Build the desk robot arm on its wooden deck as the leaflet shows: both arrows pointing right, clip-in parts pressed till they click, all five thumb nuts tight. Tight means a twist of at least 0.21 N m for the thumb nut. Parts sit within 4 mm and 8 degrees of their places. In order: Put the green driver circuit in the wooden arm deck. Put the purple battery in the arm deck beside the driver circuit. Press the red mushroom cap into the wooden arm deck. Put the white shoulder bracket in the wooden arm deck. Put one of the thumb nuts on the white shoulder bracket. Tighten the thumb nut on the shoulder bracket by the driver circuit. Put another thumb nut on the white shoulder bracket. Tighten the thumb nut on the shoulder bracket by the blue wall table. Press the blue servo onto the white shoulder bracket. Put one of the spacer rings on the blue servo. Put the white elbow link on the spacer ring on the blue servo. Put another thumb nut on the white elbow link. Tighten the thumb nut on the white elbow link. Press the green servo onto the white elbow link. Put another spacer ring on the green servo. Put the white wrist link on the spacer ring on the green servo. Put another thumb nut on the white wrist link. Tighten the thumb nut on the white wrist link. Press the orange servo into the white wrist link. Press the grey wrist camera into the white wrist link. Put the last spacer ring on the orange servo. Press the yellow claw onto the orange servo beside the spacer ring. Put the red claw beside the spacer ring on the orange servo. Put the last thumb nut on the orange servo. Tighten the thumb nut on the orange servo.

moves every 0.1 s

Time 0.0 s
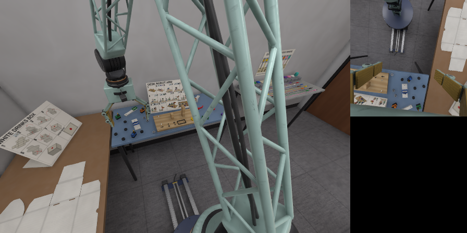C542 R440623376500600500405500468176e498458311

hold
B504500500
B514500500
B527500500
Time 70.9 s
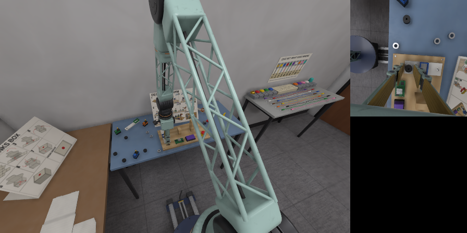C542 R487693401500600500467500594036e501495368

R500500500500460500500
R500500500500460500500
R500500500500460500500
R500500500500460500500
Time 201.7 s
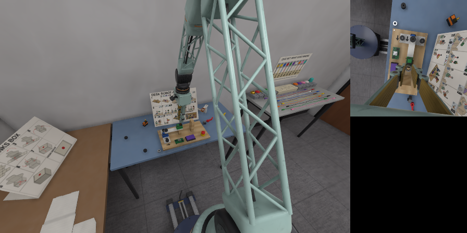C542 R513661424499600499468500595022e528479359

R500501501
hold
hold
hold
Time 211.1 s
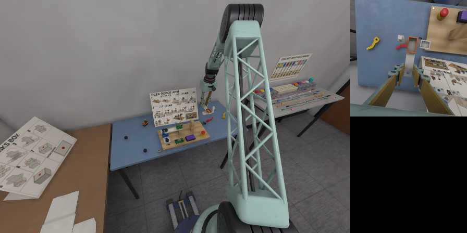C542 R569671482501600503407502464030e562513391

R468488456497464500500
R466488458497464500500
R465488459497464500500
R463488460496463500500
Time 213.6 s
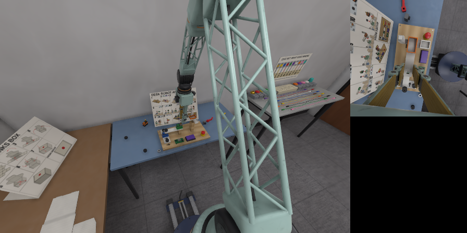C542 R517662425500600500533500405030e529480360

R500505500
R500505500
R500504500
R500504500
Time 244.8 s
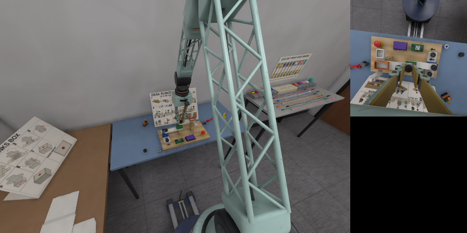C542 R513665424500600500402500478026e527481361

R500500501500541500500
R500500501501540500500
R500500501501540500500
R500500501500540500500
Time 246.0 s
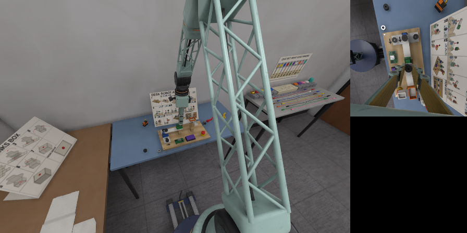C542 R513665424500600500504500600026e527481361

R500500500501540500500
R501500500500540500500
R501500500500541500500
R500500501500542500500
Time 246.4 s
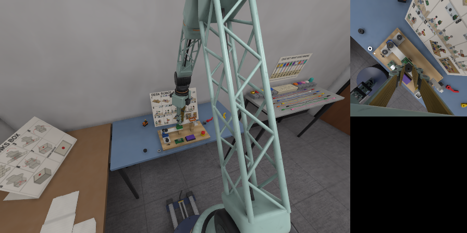C542 R513665424500600500561500580026e527481361

R500500500501541500500
R500500500500540500500
R500500500500531500510
R500500500500515500500
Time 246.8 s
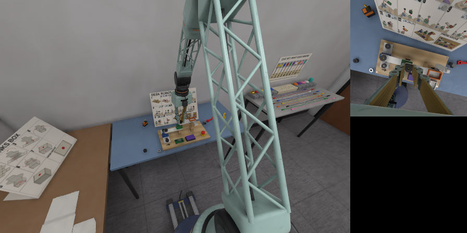C542 R513665424500600500592500540028e527481361

hold
hold
hold
hold
R500500500500483500500
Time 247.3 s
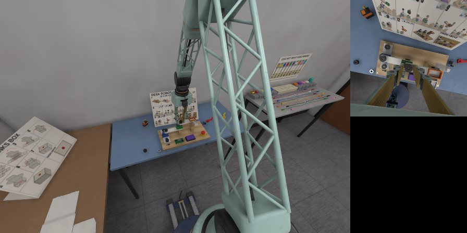C542 R513665424500600500592500540036e527481361

R500500500500466500500
R500500500500459500500
R500500500500458500500
R500500500500458500500
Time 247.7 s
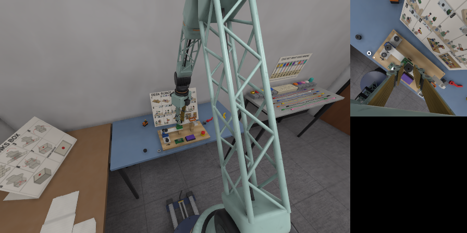C542 R513665424500600500557500582036e527481361

R500500500500459500500
R500500500500459500500
R500500500500459500500
R501500500500459500500
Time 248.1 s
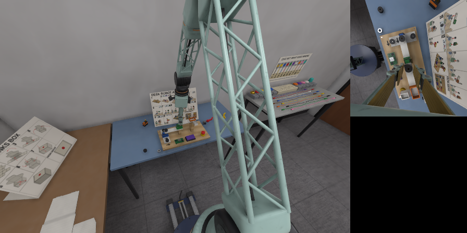C542 R513665424500600500499500600036e527481361

R501500500500459500500
R500500500500458500500
R499500500500459500500
R500500500500459500500
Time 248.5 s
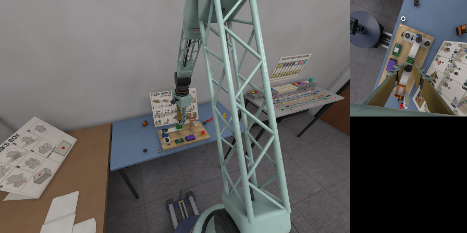C542 R513665424500600500441500581036e527481361

R500500500500459500500
R500500500500459500500
R500500500500459499500
R500500500500464499464
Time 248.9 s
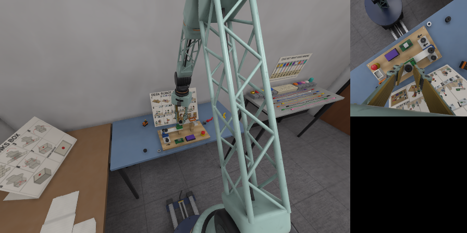C542 R513665424500600500405500531036e527481361

R500500500500479500500
hold
hold
hold
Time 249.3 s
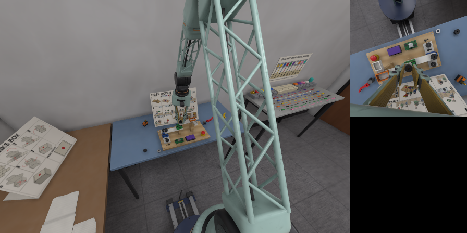C542 R513665424500600500401500513026e527481361

hold
hold
hold
R500500500500517500500
R500500500500534500500
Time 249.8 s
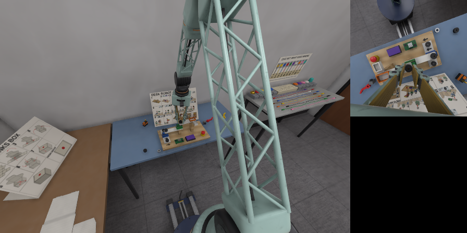C542 R513665424500600500403500523026e527481361

R500500500500541500500
R500500500500541500500
R500500500500541500500
R500500500500541500500
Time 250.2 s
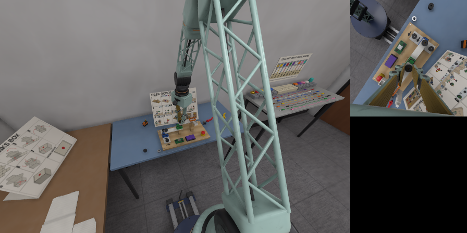C542 R513665424500600500433500575026e526481361

R500500500500541501500
R500500500500541501500
R500500500500541500500
R500500500500536500500
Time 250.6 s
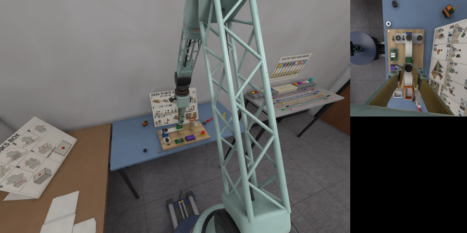C542 R513665424500600500488500599026e527481361

R500500500500531500500
R500500501500528500500
R500500501500528500500
R500500501501528500500
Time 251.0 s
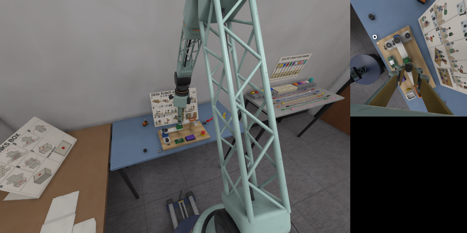C542 R513665424500600500531500595026e527481361

R500500501501527500500
R500500501500519500500
R500500501500509500500
hold
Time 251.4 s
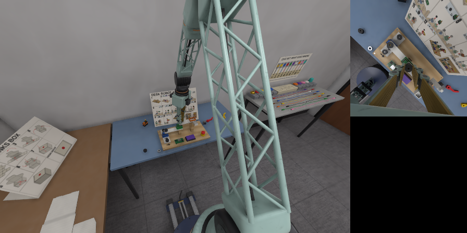C542 R513665424500600500554500584026e527481361

hold
R500500501501501500510
R500500501501501500509
hold
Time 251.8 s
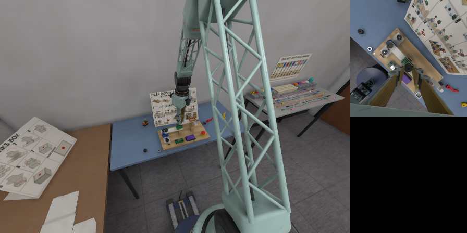C542 R513665424500600500555500584034e527481361

hold
hold
hold
hold
hold
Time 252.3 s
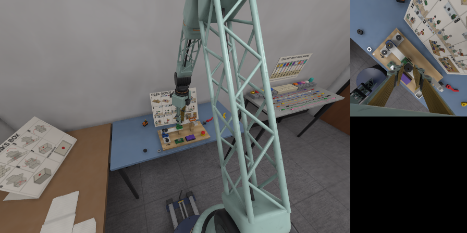C542 R513665424500600501555499583035e527481361

R499491500
R495482501500500500529
R478482507
R459490514
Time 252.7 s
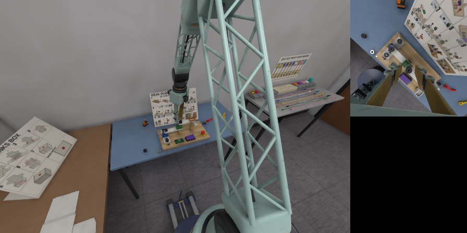C542 R507659426500600501556499583055e525479358

R445500519
R441505520499500500500
R440508521
R439509521
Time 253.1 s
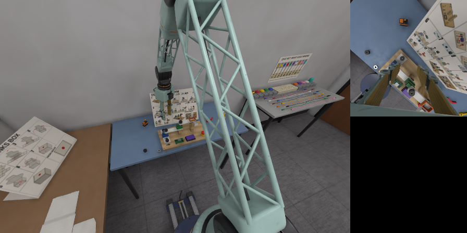C542 R483660435502600499556500583064e511486362

R439509521
R439510521
R439511521
R439512521
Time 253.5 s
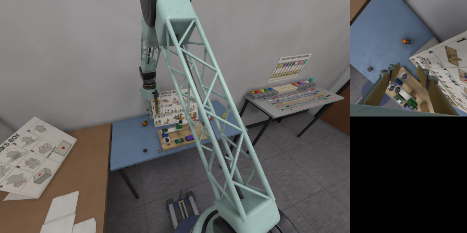C542 R457664443502600499556500583064e495497367

R440517521
R445522519502500502500
R458530514
R472534510
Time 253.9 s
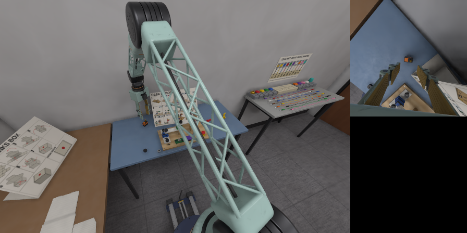C542 R436674450502600499556500583064e481512372

R487527505
R496516502
R500506500
hold
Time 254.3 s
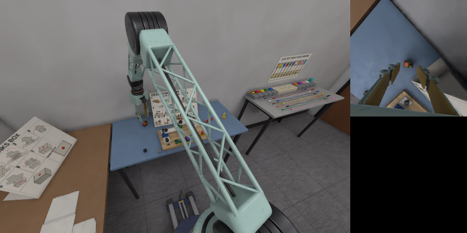C542 R434681451501600500556500583064e479518375

hold
hold
R500506500
R500511500
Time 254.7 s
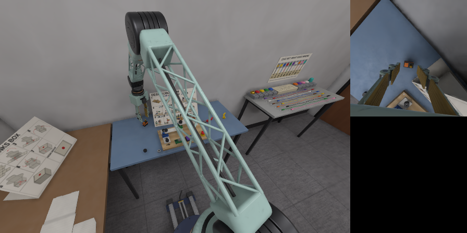C542 R434682451500600500556500583064e479518375

R500519500
R500524500500501501500
R500526501
R500525500
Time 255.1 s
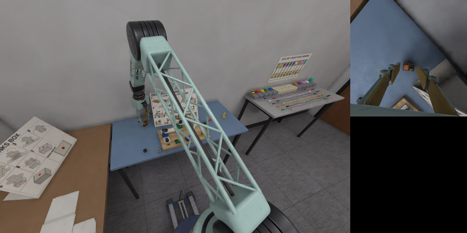C542 R434692451500600500557500583064e477524378

R500518500
R500511500
R500504500
R500502500
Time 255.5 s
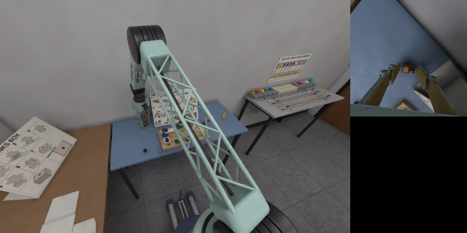C542 R434696451499600500557500583064e476528380

hold
R500500500500500500460
R500499500500500500460
R500500500500500500460
R500500500
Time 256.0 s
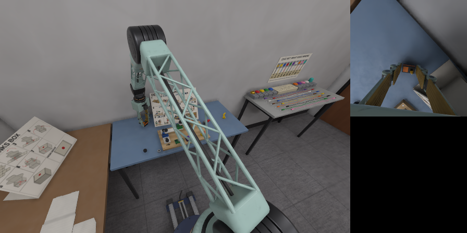C542 R434696451499600500556500583048e476527380

R500500500500500500460
R500500500500500500460
R500500500500500500490
R500500500500500500490
R500500500500500500490
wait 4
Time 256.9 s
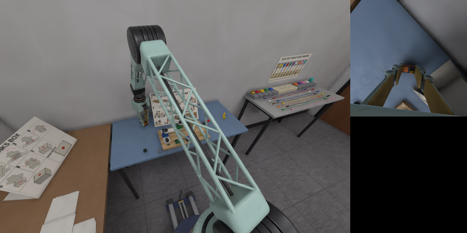C542 R434696451499600500557500583042e476528380

R500491500
R501480499
R505465496500502500500
R512457493500504500500
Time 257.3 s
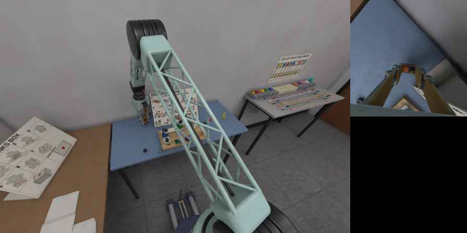C542 R435689451499600501557500582042e478521377

R524455485499506499500
R535460478498508499500
R545470473498509499500
R551477472498509499500
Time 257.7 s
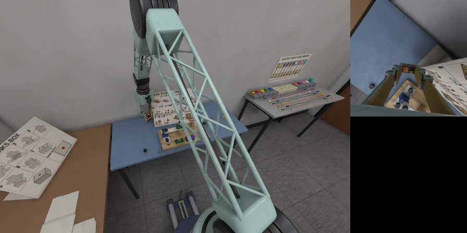C542 R448672443499600502566499575042e488503368

R555482476497510499500
R557482481497511499500
R559482487497511498500
R559482490498511498500
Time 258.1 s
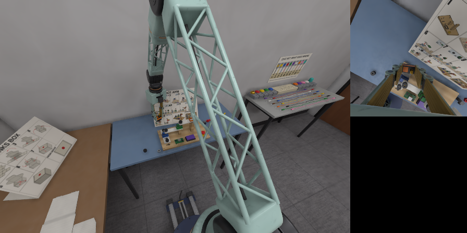C542 R472664434498600502577501564042e504489363

R559482493498511498500
R560482495498511498500
R561482498498511498500
R560482499499511498500
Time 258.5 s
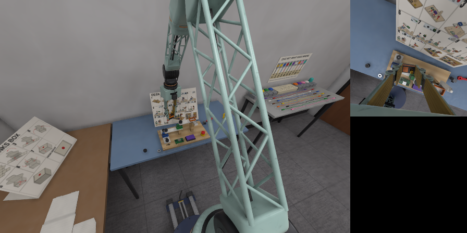C542 R497656432498600501586501551042e520481359

R560483499499510498500
R561484499499509498500
R561489500499509498500
R559496499499508498500
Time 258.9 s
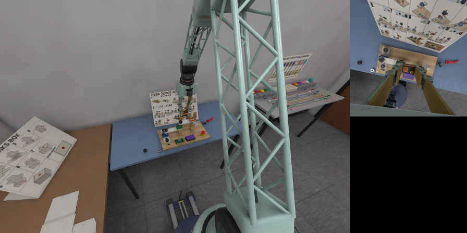C542 R523649432498600501592502538042e535475356

R546511500500506498500
R531522501500504498500
R515521501
R505513500
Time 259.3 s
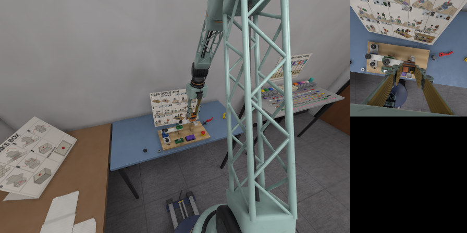C542 R537656432498600500595502532042e543478359

R500505499
R499503500
hold
hold
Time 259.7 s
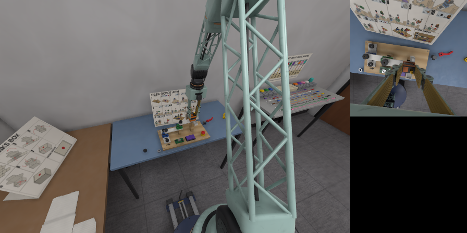C542 R537657432500600500595500532042e542478360

hold
R500501501
R500503502
R499504502
R499504501
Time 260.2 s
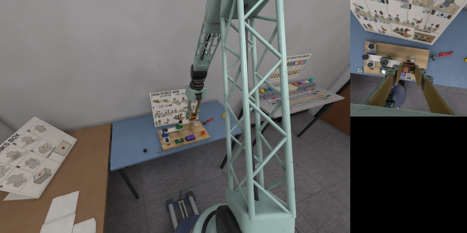C542 R537658432500600500595500532042e542479361

R500504500
R500504500
R500504500
R500504500
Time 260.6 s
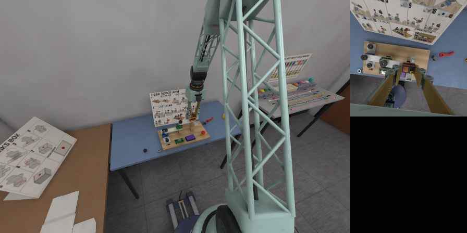C542 R537660432500600500595500532042e542480362

R500504500
R500504500
R500504500
R500504500
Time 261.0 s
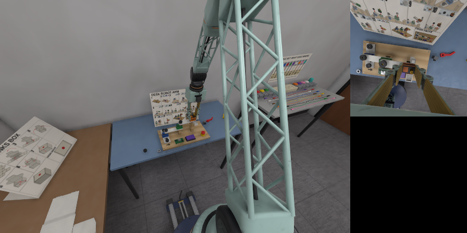C542 R537661433500600500595500532042e542481363

R500506500
R500508500
R500509500
hold
hold
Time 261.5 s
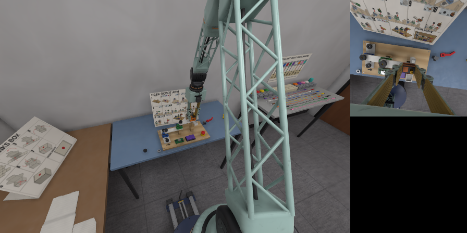C542 R537662433500600500595500532042e542481364

R500503500
R500498500
R500497500
hold
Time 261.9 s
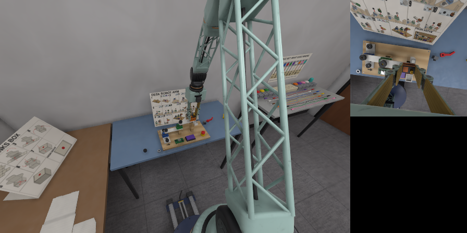C542 R537662432500600501595500532042e542481363

hold
R500499500499500500510
R500500500499500500509
hold
hold
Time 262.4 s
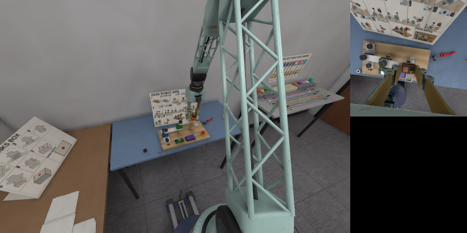C542 R537662432500600500595500532052e542481363

R500501500500500500500
hold
hold
hold
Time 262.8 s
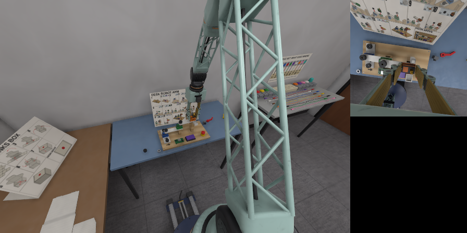C542 R537662432500600500595500532052e542481364

R500491500
R500481500500499500497
R503468501500495500500
R508462505500490500500
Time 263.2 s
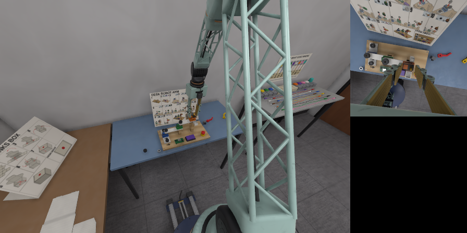C542 R538652433500600501593500537048e542477359

R520466513499484500500
R530477520499479500500
R537494525499476500500
R538505524500474500500
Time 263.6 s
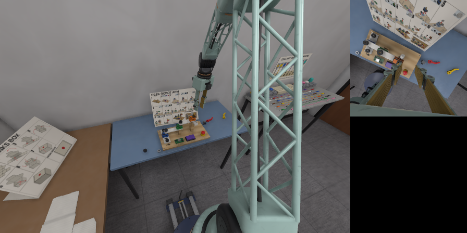C542 R550644441499600500577501564048e549475357

R537516524500473500500
R534523522500472499500
R529530519501471499500
R525536516502471499500
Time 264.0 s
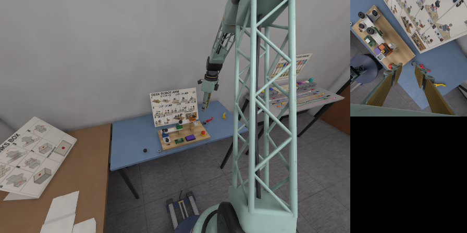C542 R563654450499600498543502590048e557484367

R520542513502471499500
R516547511502472499500
R511551507502473499500
R508552504502476499500
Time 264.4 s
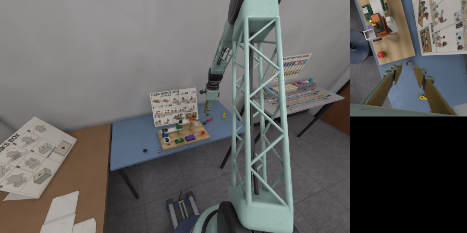C542 R570674454499600498504502600048e562497379

R504546502502482499500
R502538501502488499500
R500524500
R500513500
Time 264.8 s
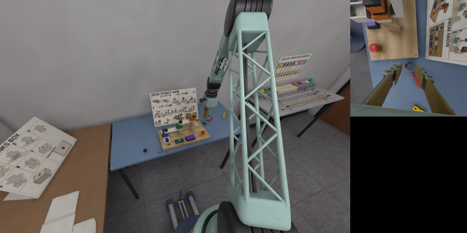C542 R570688454500600499489501599048e563507386

R500504500501500500500
hold
R500501500
hold
